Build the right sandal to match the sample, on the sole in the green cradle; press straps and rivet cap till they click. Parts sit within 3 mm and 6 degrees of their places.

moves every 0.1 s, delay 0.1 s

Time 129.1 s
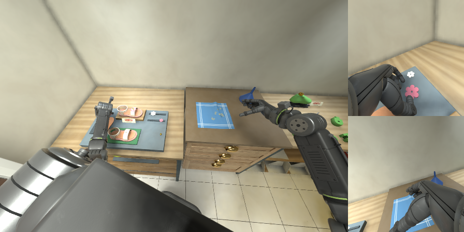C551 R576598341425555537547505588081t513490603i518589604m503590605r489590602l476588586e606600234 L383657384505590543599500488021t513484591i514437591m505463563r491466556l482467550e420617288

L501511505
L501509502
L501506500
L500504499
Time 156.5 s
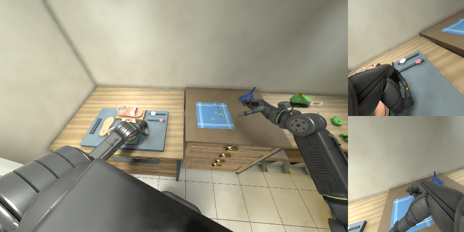C551 R576598342425554537546505588081t513490603i518589604m503590605r489590602l476588586e606600234 L453649342525597502508500400003t514473591i515452592m505463556r492465551l482466545e398609254

L434488496t501496498i501504498r500500499
L437491496500498501500
L455499497500498501500
L476507497
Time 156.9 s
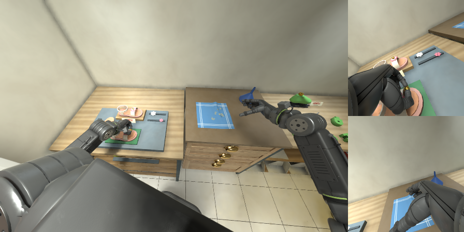C551 R576598342425554537546505588081t513490603i518589604m503590605r489590602l476588586e606600234 L431645341525597503510500400002t515472590i516452592m505463556r492465550l482466545e389597248

L493510498
L499507499t500497499i500503499
hold
hold
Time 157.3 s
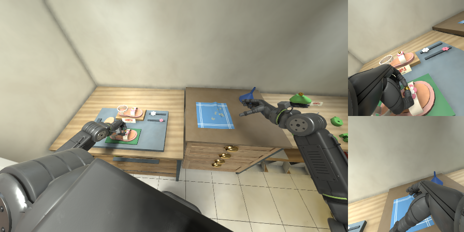C551 R576598342425555537546505588081t513490603i518589604m503590605r489590602l476588586e606600234 L427648341525597503511500401003t515472590i515452592m505463556r492465550l482466545e390598247

Lr500500501
hold
hold
L500501500500502499500
L500502500501503497500
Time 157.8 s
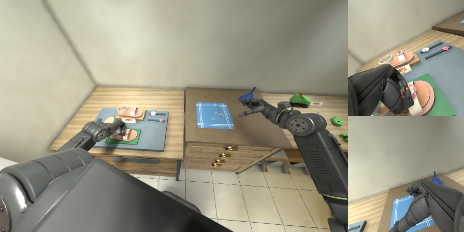C551 R576598342425555537547505588081t513490603i518589604m503590605r489590602l476588586e606600234 L427648341525597503511500401003t515472590i515452592m505463556r492465551l482466545e390598247

L499503500
L499503499
L500503499
hold
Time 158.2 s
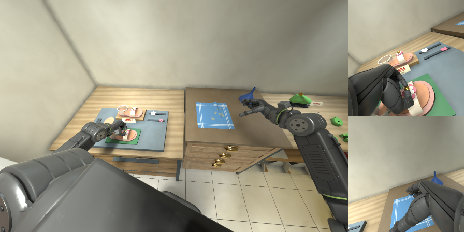C551 R576598342425555537546505588081t513490603i518589604m503590605r489590602l476588586e606600234 L427649341528596503508501400003t515472590i515452592m505463556r492465551l482466545e389597247

hold
hold
Lt500498499i500503499m500500501
Lt500499500i500501500m500500501
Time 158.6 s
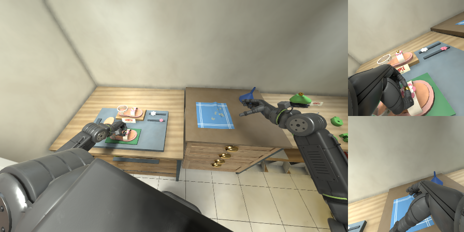C551 R576598342425555537547505588081t513490603i518589604m503590605r489590602l476588586e606600234 L427649341527596503508501400003t515472590i515452592m505463556r492465551l482466545e389597247

Lt500501500i500499500m500500499
Lt500501500m500500499
Lt500502500i500498500
Lt500503500i500497500
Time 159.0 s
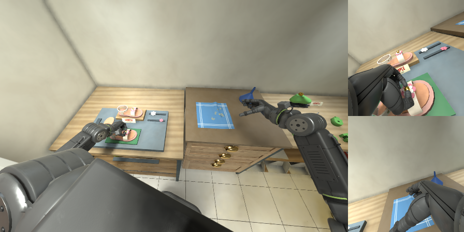C551 R576598342425555537546505588081t513490603i518589604m503590605r489590602l476588586e606600234 L427649341527596503508501400005t514474591i515451592m506463556r492465551l482466545e389597247

Lt500503500
Lt500501500i499496500m500500502r500500501l500500501
Lt500499500m500501504r500500502l500500502
Lm500500505l500500502
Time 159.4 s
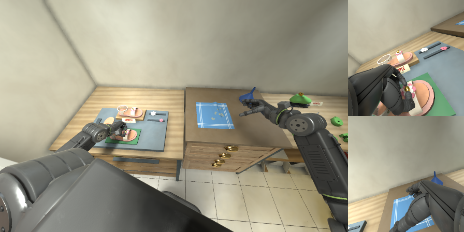C551 R576598342425555537546505588081t513490603i518589604m503590605r489590602l476588586e606600234 L427649341527596503508501400009t514476591i515447592m506463557r492465551l482466546e389597247

Li500500499m500500504r500500502l500500502
Lr500500502
Ll500500501
Lm500500501r500500502l500500501
hold
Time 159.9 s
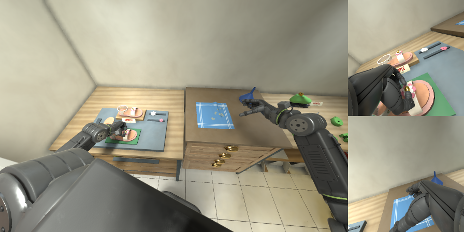C551 R576598342425555537546505588081t513490603i518589604m503590605r489590602l476588586e606600234 L427649341527596503508501400008t514475591i515446591m506463562r492466555l482466549e389597247

L500495499
L500491498r500501501
L500490495
L501493492l500501501
L501496490
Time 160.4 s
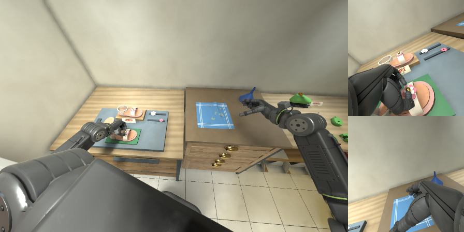C551 R576598342425555537546505588081t513490603i518589604m503590605r489590602l476588586e606600234 L427647340527596503508501400008t514475591i515446591m506463562r492466556l482466549e389596246

L501498491
L501499492
L501500494l501500500
hold
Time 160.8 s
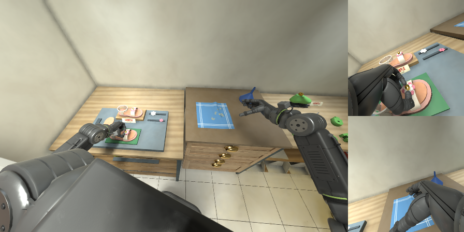C551 R576598342425555537546505588081t513490603i518589604m503590605r489590602l476588586e606600234 L427647338527596503508501400008t514475591i515446591m506463562r492466556l482467550e389596243

hold
hold
L500500499
L500502499
L500504499
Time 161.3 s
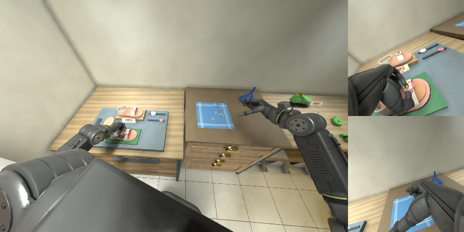C551 R576598342425555537546505588081t513490603i518589604m503590605r489590602l476588586e606600234 L428647337527596503508501400008t514475591i515446591m506463562r492466556l482467550e389596243

L500506499
L500507499
L500508499
hold
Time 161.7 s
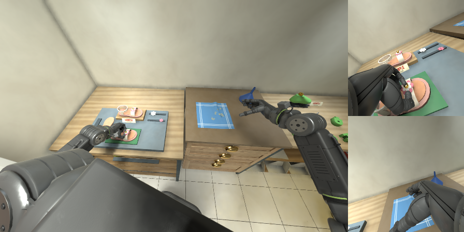C551 R576598342425554537547505588081t513490603i518589604m503590605r489590602l476588586e606600234 L427648338527596504508501400007t514475591i515447589m506463562r492466556l482467550e390597244

Li499498503
hold
Li499497505
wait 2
Li499496505
hold
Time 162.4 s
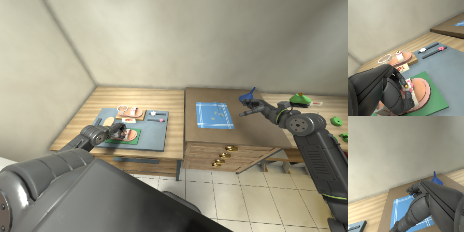C551 R576598342425554537546505588081t513490603i518589604m503590605r489590602l476588586e606600235 L427648338527596504508502400007t514475591i515448590m506463562r492466556l482467550e390597244

L499500500500500500500t500503500i498492505
L500500499t499509500i497484505
L500499498499500500500t499514501i496476503
L500495498t499517504i497467504
L500490499t499516509i499465506
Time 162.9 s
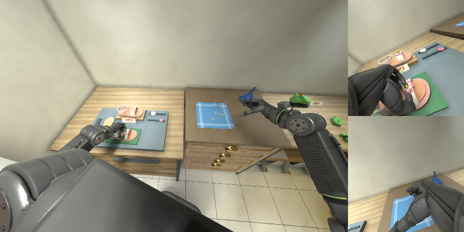C551 R576598342425554537546505588081t513490603i518589604m503590605r489590602l476588586e606600235 L427648338527596504508502400025t513485591i512432594m506463562r492466556l482467550e390597244

L503478500t500515512i501485509
L508470502t501517508i502498507
L518466505t501512504i501504504
L527466510t499506500i500503501
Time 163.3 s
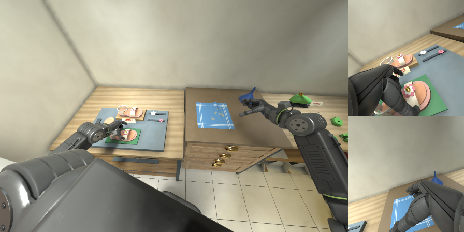C551 R576598342425555537546505588081t513490603i518589604m503590605r489590602l476588586e606600234 L429641338527596503508501400056t514506603i513410603m506463562r492466556l482467550e388595245

L533467513t499503500
L536468515
L534472513e498501540
L530475511
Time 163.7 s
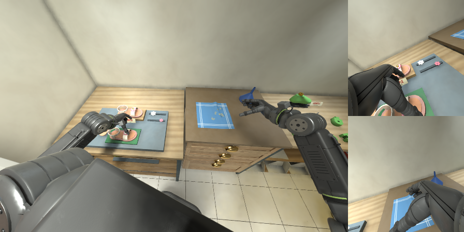C551 R576598342425555537547505588081t513490603i518589604m503590605r489590602l476588586e606600234 L440630343527596503508501400061t513510603i513411603m506463562r492466556l482467550e388597257

L522481508
L515487505
L508493502
hold
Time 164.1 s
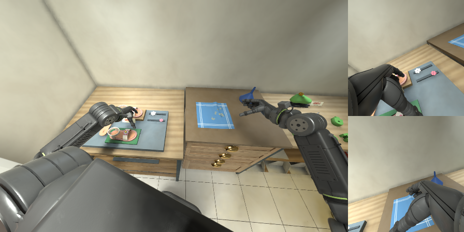C551 R576598342425555537547505588081t513490603i518589604m503590605r489590602l476588586e606600234 L448623346527596503508501400061t513511603i513411603m506463562r492466556l482467550e388596265

hold
hold
hold
hold
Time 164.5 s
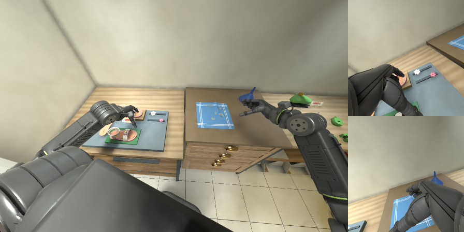C551 R576598342425555537547505588081t513490603i518589604m503590605r489590602l476588586e606600234 L448623346527596503508501400061t513511603i513411603m506463562r492466556l482467550e388596265

hold
hold
hold
hold
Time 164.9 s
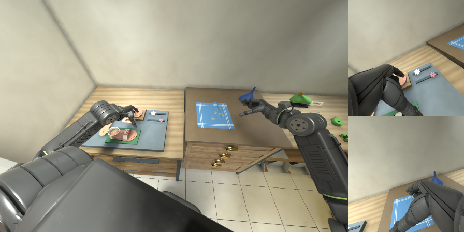C551 R576598342425555537546505588081t513490603i518589604m503590605r489590602l476588586e606600234 L448623346527596503508501400061t513511603i513411603m506463562r492466556l482467550e388596265

hold
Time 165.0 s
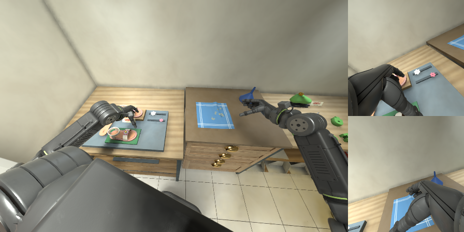C551 R576598342425555537546505588081t513490603i518589604m503590605r489590602l476588586e606600234 L448623346527596503508501400061t513511603i513411603m506463562r492466556l482467550e388596265

hold
hold
hold
hold
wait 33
done
